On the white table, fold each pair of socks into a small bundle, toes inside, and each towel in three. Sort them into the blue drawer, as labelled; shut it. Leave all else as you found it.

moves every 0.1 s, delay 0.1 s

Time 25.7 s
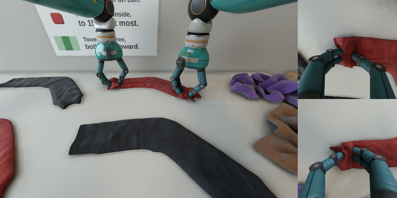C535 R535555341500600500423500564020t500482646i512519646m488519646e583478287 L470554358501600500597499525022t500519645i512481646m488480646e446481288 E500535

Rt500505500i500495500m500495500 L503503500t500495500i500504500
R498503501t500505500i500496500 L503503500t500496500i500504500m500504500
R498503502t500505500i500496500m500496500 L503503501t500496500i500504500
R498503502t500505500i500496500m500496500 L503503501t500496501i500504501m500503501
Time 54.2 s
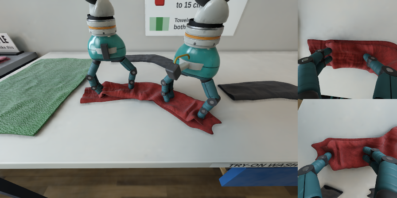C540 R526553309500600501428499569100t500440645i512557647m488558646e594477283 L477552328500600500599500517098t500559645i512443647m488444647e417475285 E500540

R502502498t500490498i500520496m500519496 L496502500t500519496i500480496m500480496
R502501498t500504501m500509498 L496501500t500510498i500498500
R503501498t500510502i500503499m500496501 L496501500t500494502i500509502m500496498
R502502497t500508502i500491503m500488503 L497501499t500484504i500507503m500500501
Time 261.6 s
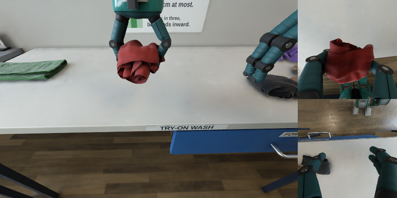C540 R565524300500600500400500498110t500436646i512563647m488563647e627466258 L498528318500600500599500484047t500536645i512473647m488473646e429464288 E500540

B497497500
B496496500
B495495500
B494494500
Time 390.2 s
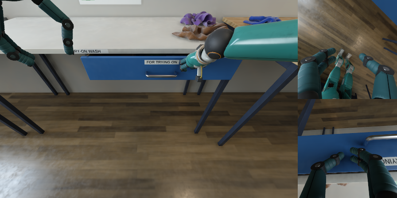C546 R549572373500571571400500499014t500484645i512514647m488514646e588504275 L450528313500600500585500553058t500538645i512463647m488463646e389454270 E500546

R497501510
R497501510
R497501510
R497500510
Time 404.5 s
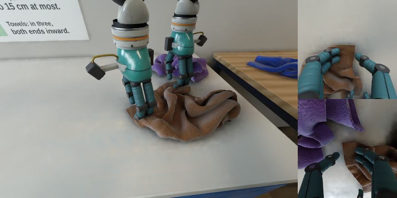C540 R524553339499600500540500408038t500472645i512527647m488527646e581479293 L496552306500600500449500586038t500528645i512473647m488473647e428472281 E494540

R499503500 L500503500
R500503500 L500503500
L500503500
R500503500
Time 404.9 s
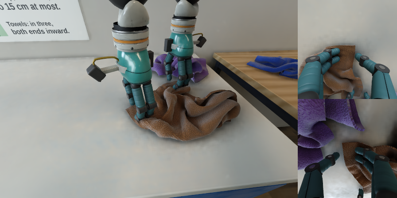C540 R524553339499600500540500408038t500472645i512527646m488527646e581480293 L496553306500600500449500586037t500528645i512474646m488473646e428472281 E494540

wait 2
Li500499501m500499501
Li500498501
Ri500501501m500501501
hold
Rt500504501i500496501m500496501 L500503499t500495500i500504500m500505500
R501502498t500504500 L501502498
R502503497t500505500i500495500m500495500 L501502498i500505500m500505500
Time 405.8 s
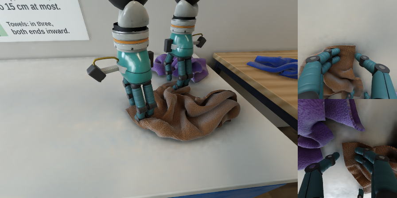C540 R524553339500600500540500408035t500473646i512526647m488526647e581480293 L496553305500600500449500586034t500526645i512475646m488475646e428472282 E494540

R502503497t500505500i500495500m500494500 L501502498t500495500i500504500m500505500
R501502498t500505500i500495500m500495500 L501502498i500504500m500504500
R501502498t500505500i500496500m500495500 L501502498t500496500i500504500m500504500
R502502497t500505500i500496500m500495500 L501502498t500495500m500504500
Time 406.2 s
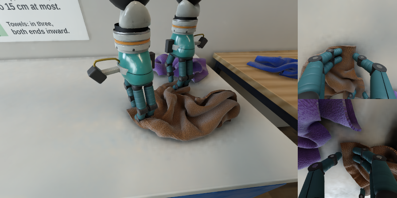C540 R525553337500600500540500408022t500480645i512519646m488519647e582480293 L497553304500600500449500586022t500520645i512481646m488481646e428472282 E494540

R502502497t500505500i500496500m500495500 L501502498i500503501m500504501
R501503497t500505500i500496500m500495500 L501502497t500496500i500503501
R501502497t500505500i500497501m500496500 L502502497t500495500i500503501m500504501
R502502497t500505500i500497501m500496500 L502503497500500500500i500504500m500504500
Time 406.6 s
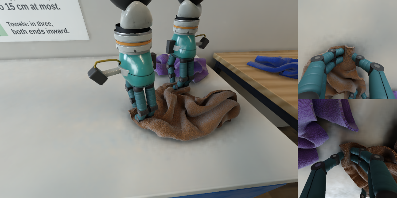C540 R525554336499600500540500408012t500485646i512514646m488514646e584480293 L497553303500600500449500586014t500516645i512485646m488485646e428472282 E494540

R502503497t500505500i500497501m500496501 L502503497t500495500i500504500m500504500
Rt500505500i500497501m500496501 Lt500495500i500503501m500504501
Rt500505500i500497501m500496501 Lt500495500i500503501m500504501
Rt500506499i500496500m500495500 L500502500t500494500i500503501m500504501
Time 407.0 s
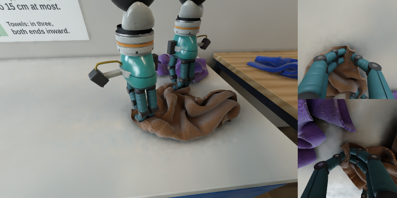C540 R526554335499600500540500408003t500489646i512510646m488509647e585480292 L498553302500600500449500586006t500512646i512490646m488490647e429472282 E494540

Rt500507499i500495500m500494500 Lt500499499i500505500m500505500
R500503500t500502499i500495500m500498500 Li500505500m500506500
Ri500494500m500499499 Li500506499m500501499
R500503500t500510496i500495498m500493497 Li500506499
Rt500519491i500489494m500487494 L499502501i500506500
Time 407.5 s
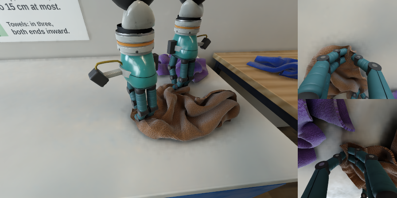C540 R526553335499600500539500408002t500489647i512507647m488508647e585479292 L498553302500600500449500586005t500514647i512494647m488492647e429472282 E494540

R500502501t500527486i500484491m500480491 Li500506500
Rt500528484i500482490m500479490 Lt500489496i500506497m500507498
Ri500482491 Lt500480491i500513493m500515494
Lt500472485i500518489m500520490
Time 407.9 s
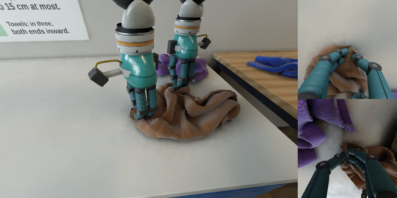C540 R526553335499600500540500408000t500491646i512507646m488508647e585479292 L498553302500600500449500586003t500513646i512495647m488492647e429472282 E494540

hold
hold
R500494498 L498494501500501500500t500474486m500518491
R500486497500501499500 L497486501500502500500
R500479497500502499500 L495480502501503500500
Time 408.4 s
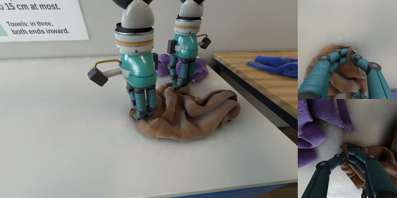C540 R526550334500600500539500408000t500492646i512507646m488507647e585478292 L497550302500600500450500587002t500513646i512495647m488494646e427470281 E494540

R500477495500502500500 L493478501501504500500
R501474493501503500500 L491475502501505500500
R502472491502504500500 L489472503502506501500
R503472488503504501500 L486472503503507502500
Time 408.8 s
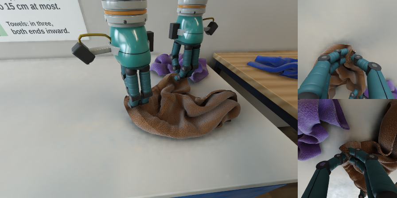C540 R526541332500600502535501407000t500492646i512507646m488507647e589472292 L494540303500600502456498590001t500512646i512495647m488494646e423463281 E494540

R503472486504504502500 L485472504504508502500
R504473486504505501500 L482473505504508502500
R504475485504505501500 L481474506504508502500
R504479485504504501500 L481478506504507502500
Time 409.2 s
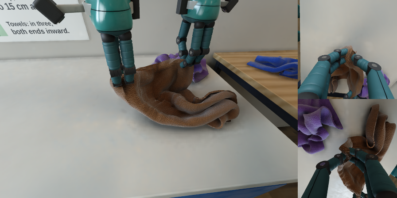C540 R528528327498600508529508405000t500492646i512507646m488507647e596466290 L487528305498600508467492594001t500512646i512495647m488494646e416455278 E494540

R505482486503503501500e513486494 L483481505503506501500
R505485488502503501500 L485485505502505501500
R504488489502503501500 L486487505502504501500
R502494493 L492493502
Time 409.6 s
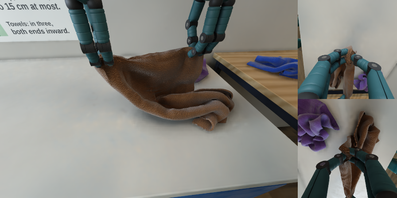C540 R529521321497599513524513404000t500492646i512506646m488507647e601461287 L480520307497599513475487596001t500512646i512495647m488494646e410451275 E494540

R501498498 L497498500
hold
hold
hold
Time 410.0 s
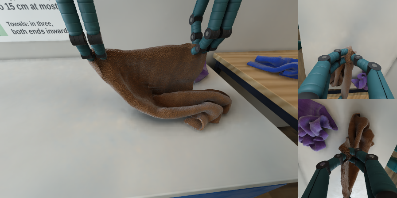C540 R530520319497599514523514404000t500492646i512506646m488507647e602461287 L478519308497599514476486596000t500512646i512495647m488494646e410450274 E494540

hold
hold
hold
hold
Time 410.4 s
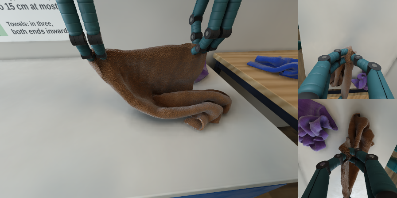C540 R530520319497599514523514404000t500492646i512506646m488507647e601461287 L478519308497599514476486596000t500512646i512495647m488494646e410450274 E494540

hold
hold
R499490500 L498491501501501501500
R498480499502501500500 L497481501502502501500
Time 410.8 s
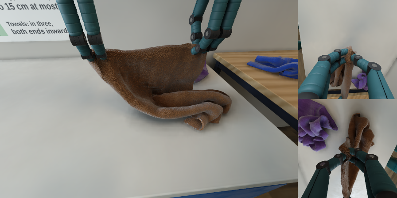C540 R529518319497599513523514404000t500492646i512506646m488507647e601460287 L478518308497599514477486596000t500512646i512495647m488494646e410449274 E494540

R497475498503502500500 L496474501503502501500
R497474496502502500500 L496473501503502500500
R496470497503502500500 L495470501503502501500
R496467497503502500500 L495467501503502501500e496480492
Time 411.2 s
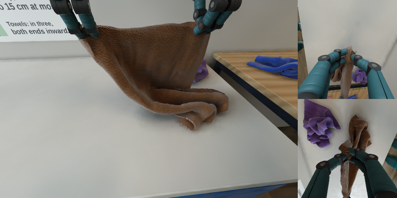C540 R528506318497598518520518404000t500492646i512506646m488507647e601454287 L476506308496598519480481596000t500512646i512495647m488494646e408443271 E494540

R495464496503503501500 L495463500503502501500e496478491
R495461496504503501500 L494460500503503501500e496479490
R495458495504503501500 L494458500504503501500
R495455495504503500500 L494456500504503501500
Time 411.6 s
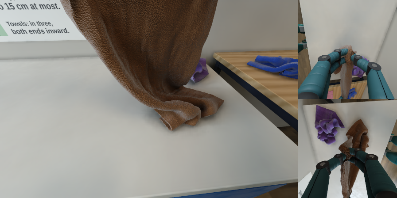C540 R526489317496597524516524404000t500492646i512506646m488507647e599446286 L474489308496597524484476596000t500512646i512495647m488495646e406434267 E494540

R495456495505502500500 L494456499505503501500
R494456494506502501500 L494455498506502501500
R495457494506502501500e493475495 L494457497506501501500
R495460494505502500500e493474493 L495459496505501501500
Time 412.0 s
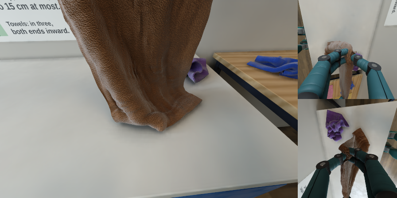C540 R523470314496595531513532406000t500492646i512506646m488507647e596436285 L471469308496595532488468594000t500512646i512495647m488495646e404426262 E494540

R496463494505502500500e494472490 L496463497505502501500
R496465494505501500500e495472489 L496465497505502501500
R497471495504501500500e495479492 L496471496504501500500
R497473496503501501500e496481491 L497473497503501500500
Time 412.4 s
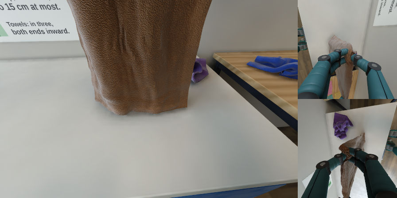C540 R521455312496592538511538408000t500492646i512506646m488507647e593425281 L470454306496592538491461592000t500512646i512495646m488495645e404420258 E494540

R497474496503501501500e498479488 L497473497503501501500
R498478496503501500500e496483491 L498478497503500501500
R499488498e497492496 L498488498502500500500
hold
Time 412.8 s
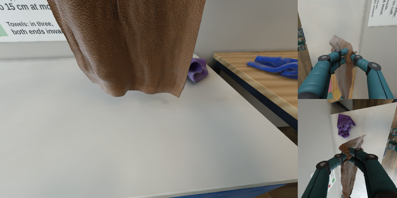C540 R520446311496591541509542410000t500492646i512506646m488507647e592418277 L469445305496591542492458590000t500512646i512495646m488495645e404416255 E494540

hold
hold
hold
hold
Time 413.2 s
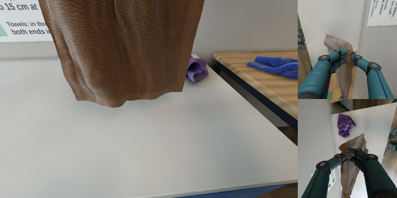C540 R520446311496591541509541410000t500492646i512506646m488507647e591418277 L469445305496591542492458590000t500512646i512495646m488495645e404417255 E494540

hold
hold
L500500500
hold
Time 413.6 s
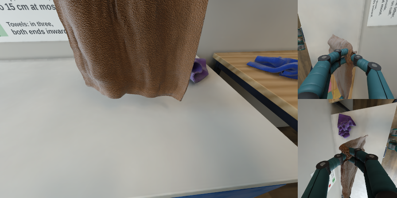C540 R520446311496591541509542410000t500492646i512506646m488507647e592418277 L469445305496591542492458590000t500512646i512495646m488495645e404417255 E494540

hold
B499501500
B498504500
B497508500
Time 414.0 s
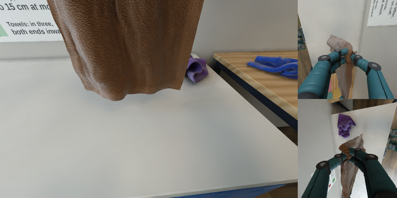C540 R520446311496591541509541409000t500492646i512506646m488507647e591418277 L469445305496591542492458590000t500512646i512495646m488495645e404416255 E494540

B496511500
B494515500
B492519499
B491522499
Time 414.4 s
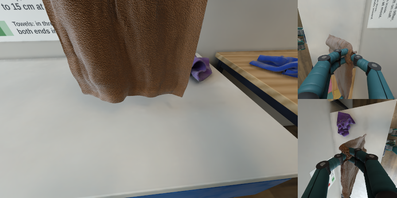C540 R520446311496591541509541409000t500492646i512506646m488507647e591418277 L469445305496591542492458590000t500512646i512495646m488495645e404416255 E494540

B490525500
B489527500
B488530499
B487532499
